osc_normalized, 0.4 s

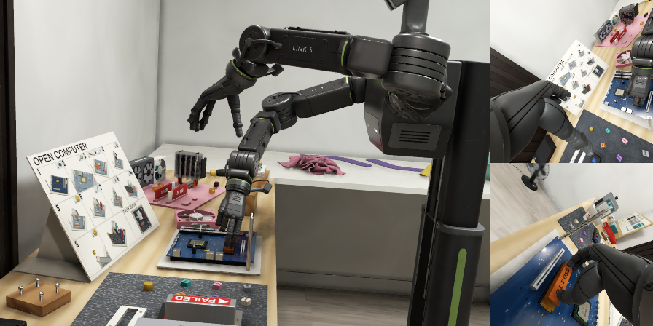R 464 115 50, 20 1 -98, -4 100 0, 43, tips 12 12 104, 20 67 105, 5 68 105, -8 34 56, -18 33 50. L 491 295 352, 0 0 -100, -87 50 -1, 81, tips 13 10 103, 18 -89 104, 3 -90 105, -11 -90 102, -24 -88 86. Base. Camera 396 1415 513, 3 -98 -20, -100 -5 6

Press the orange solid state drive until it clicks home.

[-0.002, -0.083, 0.077, 0.145, 0.007, -0.002, -0.29, 0.006, 0.000, 0.001, 0.000, 0.000, 0.000, 0.000, 0.000, 0.000, 0.000, 0.000, 0.000, 0.000, 0.000, 0.000, 0.010, 0.001, -0.005, 0.000, 0.000, 0.000, -1.00, 0.000, 0.000, 0.000, 0.000, 0.000, 0.000, 0.000, 0.000, 0.000, 0.000, 0.000, 0.000, 0.000, 0.000, 0.000, 0.000, 0.000, 0.000]
